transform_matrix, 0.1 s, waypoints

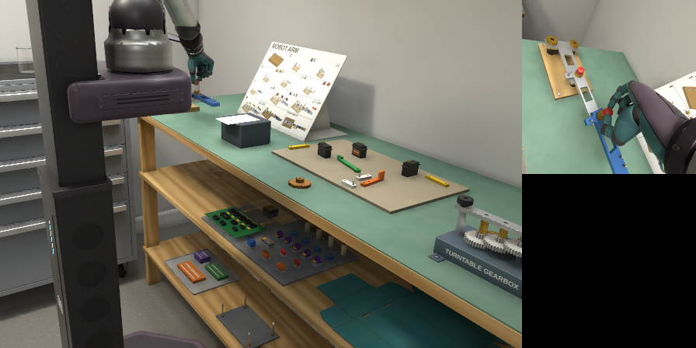R 460 545 973, 0 3 -100, 75 66 2, 5, tips 18 32 107, 19 60 108, 7 45 63, -10 43 56, -22 41 51. Base. Camera -303 -1023 1301, 52 78 -36, 84 -55 4
matrix: -0.658 0.753 0.003 0.460 0.753 0.657 0.028 0.545 0.019 0.020 -1.000 0.973; gripper: 0.005; thumb: 0.018 0.032 0.107; index: 0.019 0.060 0.108; middle: 0.007 0.045 0.063; ring: -0.010 0.043 0.056; little: -0.022 0.041 0.051
base: 0.000 0.000 0.000

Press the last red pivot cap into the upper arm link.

matrix: -0.658 0.753 0.005 0.460 0.753 0.657 0.031 0.546 0.020 0.024 -0.999 0.968; gripper: 0.000; thumb: 0.018 0.040 0.103; index: 0.019 0.051 0.104; ring: -0.010 0.043 0.055; little: -0.021 0.041 0.051
base: 0.001 0.000 0.000
